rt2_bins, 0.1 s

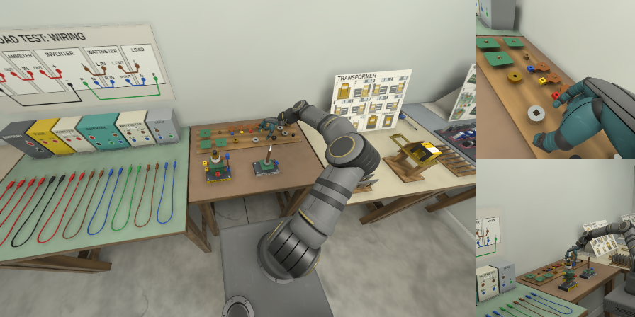R 567 -81 64, -15 36 -92, 92 39 0, 30, tips 13 10 104, 13 70 105, 5 37 62. Base. Head -10 52. Camera 14 145 613, 61 -11 -79, -17 -99 0

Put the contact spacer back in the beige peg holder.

0 115 129 129 128 128 142 166 128 129 128 128 128 128 128 128 128 128 128 128 128 128
